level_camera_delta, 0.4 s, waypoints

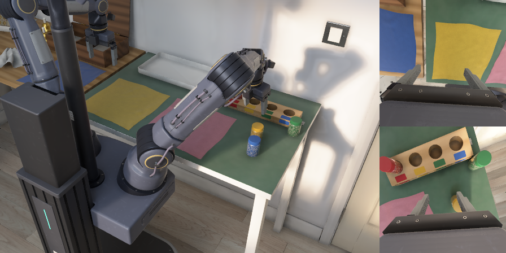R 258 802 1157, 19 96 18, 70 0 -71, 70. L -336 740 1388, 0 100 0, 87 0 -50, 110. Base. Camera 912, 1 61 79, 100 -2 0

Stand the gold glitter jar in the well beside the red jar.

R510502443499509500500 L500500500500500500500 B500500500
